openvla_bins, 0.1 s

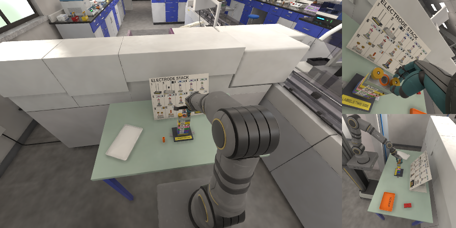R 102 -3 747, 1 68 73, 16 -73 67, 17, tips 13 25 104, 21 55 106, 5 53 105. Base. Head -8 48. Camera 761, 0 -67 -74

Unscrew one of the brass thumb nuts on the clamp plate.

128 128 128 128 113 112 6 128 128 128 128 128 128 128 128 128 128 128 128 128 128
